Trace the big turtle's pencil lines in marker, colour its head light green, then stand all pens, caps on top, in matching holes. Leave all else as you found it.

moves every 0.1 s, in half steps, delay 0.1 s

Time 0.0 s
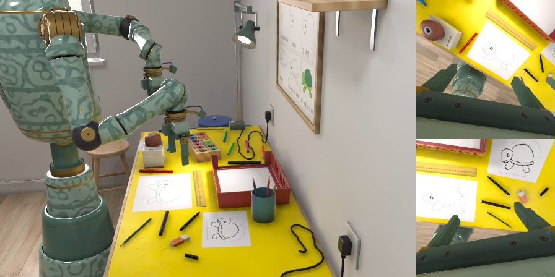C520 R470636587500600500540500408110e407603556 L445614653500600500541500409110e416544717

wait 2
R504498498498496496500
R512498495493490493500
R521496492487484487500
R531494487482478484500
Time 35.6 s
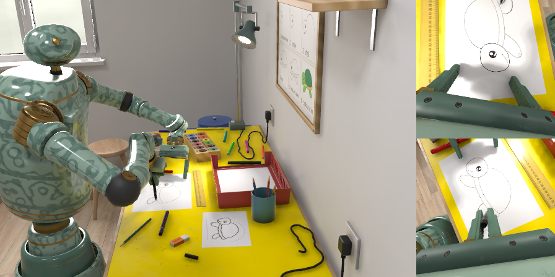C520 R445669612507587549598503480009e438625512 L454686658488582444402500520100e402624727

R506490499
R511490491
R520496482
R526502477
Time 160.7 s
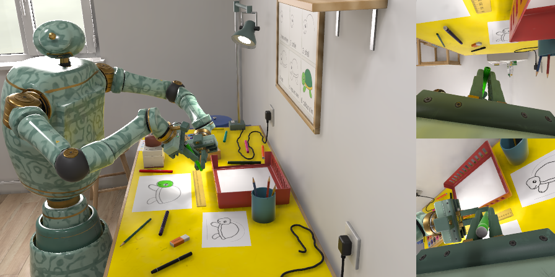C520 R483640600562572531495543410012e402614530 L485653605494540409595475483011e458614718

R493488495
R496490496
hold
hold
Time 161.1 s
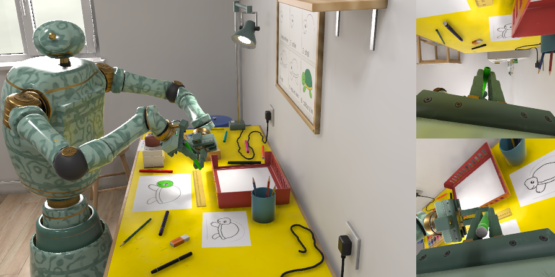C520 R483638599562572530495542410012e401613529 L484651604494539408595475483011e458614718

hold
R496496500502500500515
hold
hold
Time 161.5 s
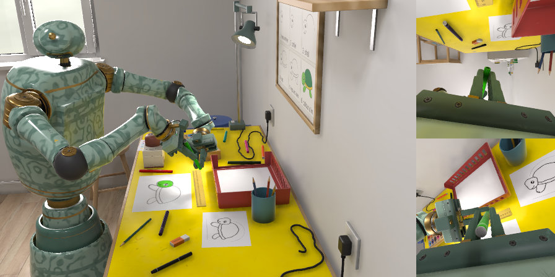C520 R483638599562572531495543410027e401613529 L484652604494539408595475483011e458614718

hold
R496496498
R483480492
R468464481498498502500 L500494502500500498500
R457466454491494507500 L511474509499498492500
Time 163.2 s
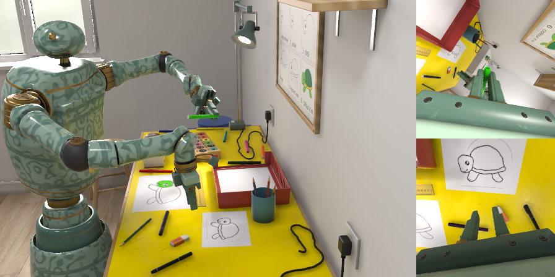C520 R481664555507600505531503405027e407608533 L501618642542534416535408480011e444588751

R509534467491486513500 L503478606532488438500
R504520481495492509500 L496486617537486436500
R501506494 L493494619540484437500
L485504620544482441500
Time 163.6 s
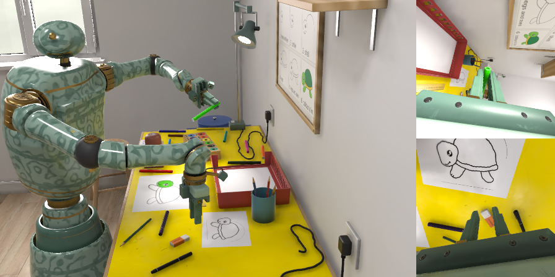C520 R483671549496600499540501408027e413610541 L502614664563528428496408460011e429592765

L479514621546480445500
Re500500498 L474524617549480451500e403498535
L470534614550480456500
L466542612548480461500
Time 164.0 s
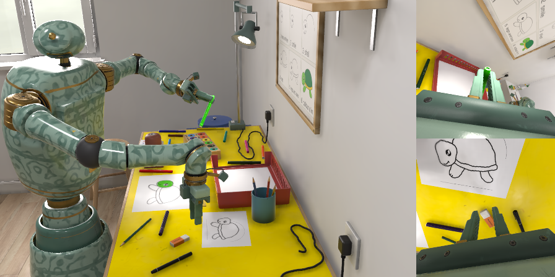C520 R483671548496600499540500408027e413610541 L497617691583520447470436429011e407592775

L461548609547480465500
L463556605547480469500
L466564598545480473500
L482572580538482478500
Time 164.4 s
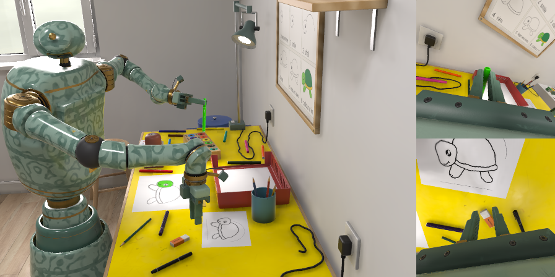C520 R483671548496600499540500408027e413610541 L489627715594511467470474408011e388593778

L498576561531486485500
L520560532519490492500
L533536507508496497500e562500493
L524516497e546496495
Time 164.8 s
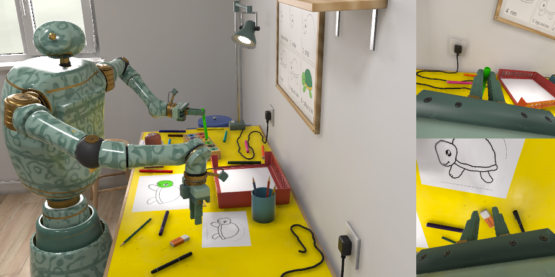C520 R483671549496600498540500408027e413610541 L489642728598505478479499402011e391596777

L508504497
hold
hold
hold
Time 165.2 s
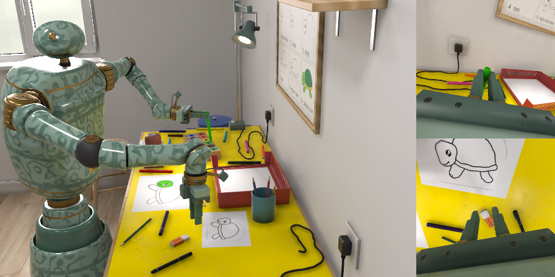C520 R483671548496600499540500408027e413609541 L492644728598505479479500402011e397595777

L498508502
L498516504
L498518502
L498514500
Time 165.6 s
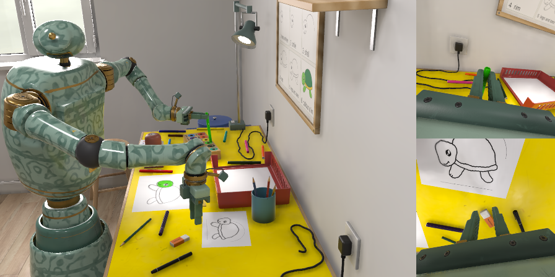C520 R483671548496600499540500408027e413609541 L492646728598505479479500402011e398595776

Le514498499
L502514502
hold
hold
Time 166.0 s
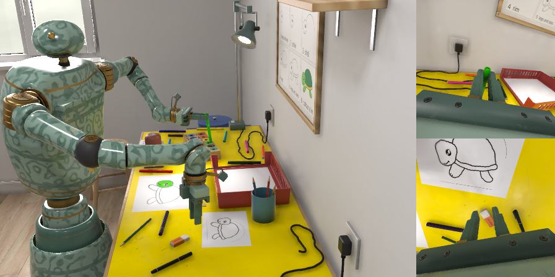C520 R482671548496600499540500408027e413609541 L492646728598503479479500402011e400595776

L500506502
L500500502
L504500502
L506504499
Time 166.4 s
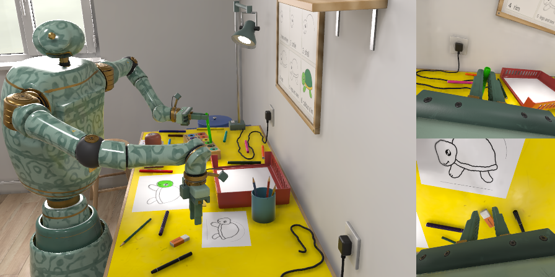C520 R483672548496600499540500408027e413609541 L492646728598504479479500402011e399595776

L504508500
L502514502
hold
L500516502
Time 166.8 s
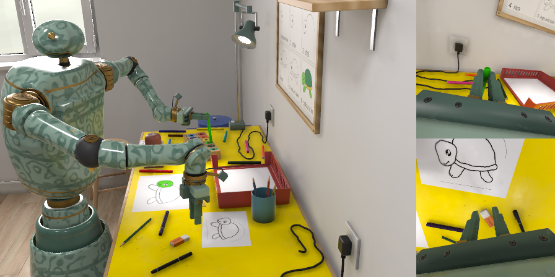C520 R482671548496600499540500408027e413609541 L492646728598504479479500402011e401595776

hold
hold
L502506502
L500498502
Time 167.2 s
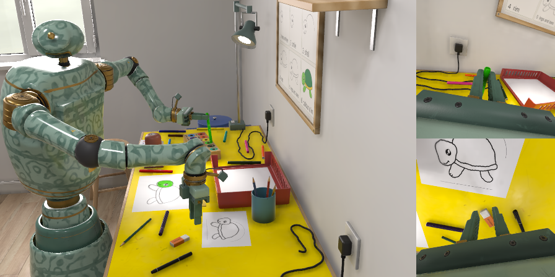C520 R482671548496600499540500408027e413609541 L492646728598503479479500402011e401595776

L496500500
L490502501
L490508501
L494514501
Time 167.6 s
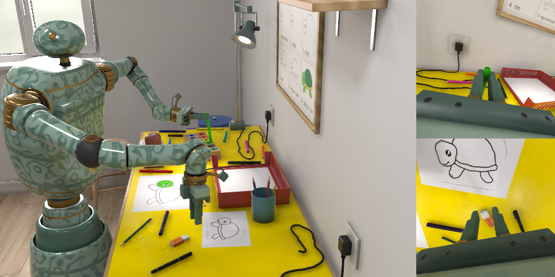C520 R483671548496600499540500408027e413609541 L492646728598505479479500402011e399595776

hold
hold
hold
L500506502
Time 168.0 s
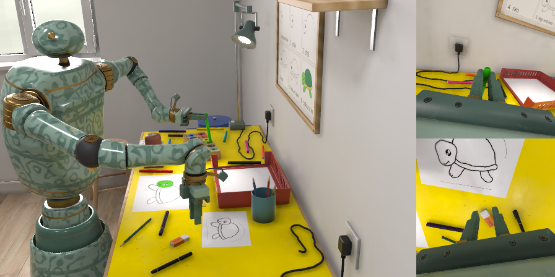C520 R483671548496600499540500408027e413609541 L491646728598502479479500402011e400595776

L500500502
L504500498
L508504495
L506508495
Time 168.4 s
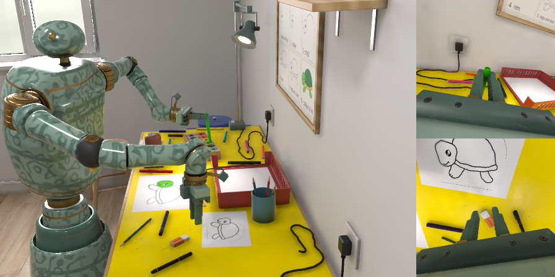C520 R483671548496600499540500408027e413609541 L491646728598505479479500402011e399595776

L502514498
hold
hold
hold
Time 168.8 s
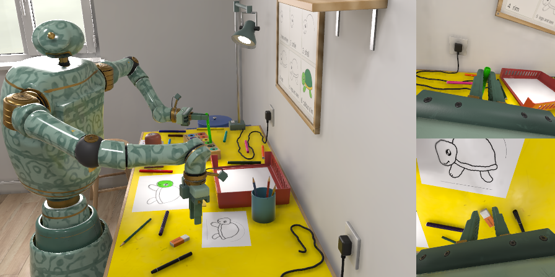C520 R482671548496600499540500408027e413609541 L492646728598503479479501402011e401595776

L502506502
L502498502
L501500506
L501504508
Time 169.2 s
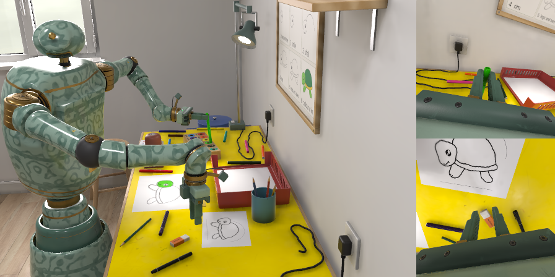C520 R483672548496600499540500408027e413609541 L492646728598505479479500402011e400595776

L499508508
L501514506
L500516504
hold
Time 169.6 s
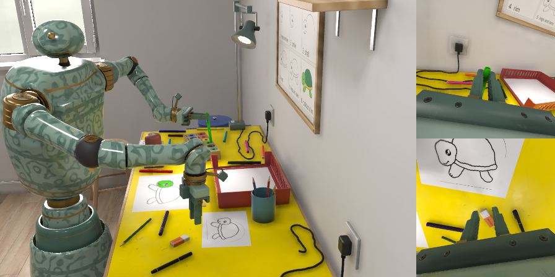C520 R482671548496600499540500408027e413609541 L492646729598503479479500402011e400595776

hold
hold
L502506504
L500498502
L498500498
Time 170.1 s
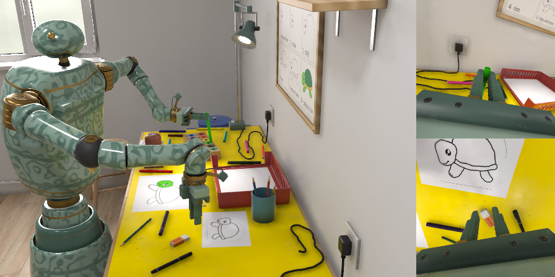C520 R482671548496600499540500408027e413609541 L492646729598504479479499402011e400595776

L493502493
L493508493
L498514496
hold
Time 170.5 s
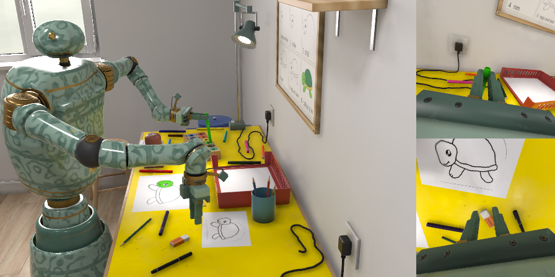C520 R483671548496600499540500408027e413609541 L491646728598504479479500402011e400595776

hold
hold
L500506502
L500500502
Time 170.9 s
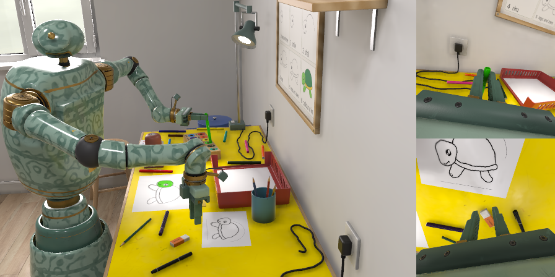C520 R482671548496600499540500408027e413609541 L491646728598503479479501402011e401595776

L500500504
L499504508
L499508508
L500514504
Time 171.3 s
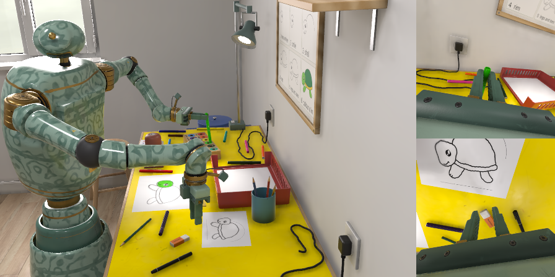C520 R483671548496600499540500408027e413609541 L491646728598504479479500402011e399594776

L500514504
hold
hold
hold
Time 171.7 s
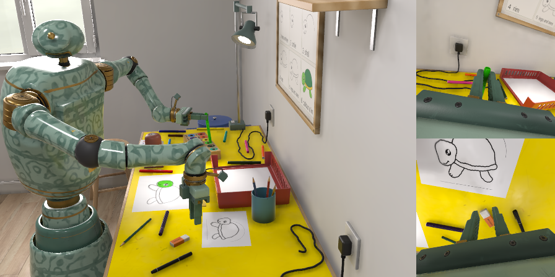C520 R482671548496600499540500408027e413609541 L491646729598503479479500402011e400594776

L500506504
L502498502
L508498497
L509502491
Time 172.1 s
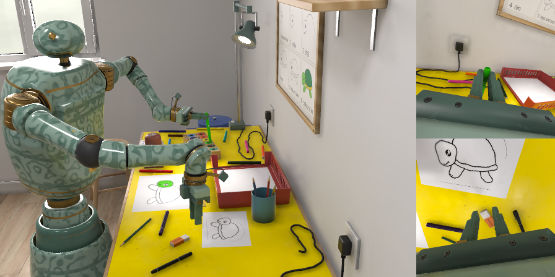C520 R483672549496600499540500408027e413609541 L492646729598505479479500402011e399594776

L507508491
L502514498
L500516500
hold
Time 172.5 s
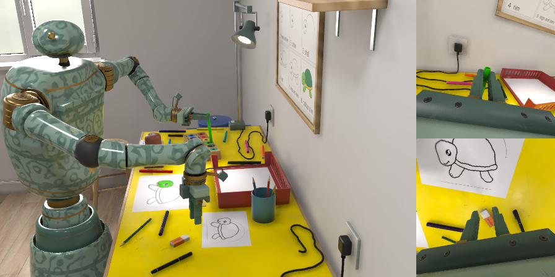C520 R482671548496600499540500408027e413609541 L493646727598503479479501402011e402595776

hold
hold
L500506502
L500498504
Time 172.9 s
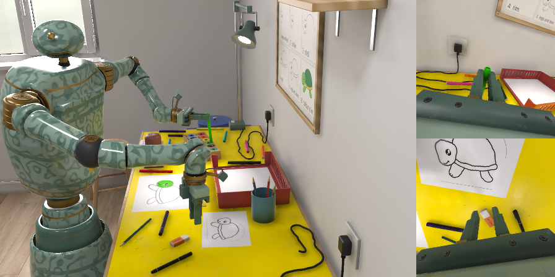C520 R482671548496600499540500408027e413609541 L493646727598503479479501402011e402595776

L503500506
L501502508
L499508508
L499514506
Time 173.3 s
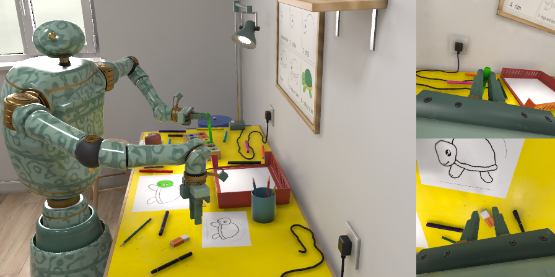C520 R483671548496600499540500408027e413609541 L493646728598505479479499402011e401594776

hold
L500516502
hold
hold
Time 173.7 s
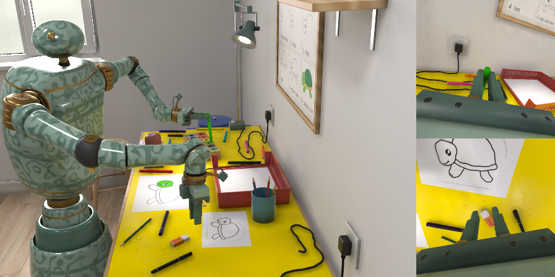C520 R482671548496600499540500408027e413609541 L493646728598503479479500402011e402594776

L500506504
L498498504
L490498499
L481502494
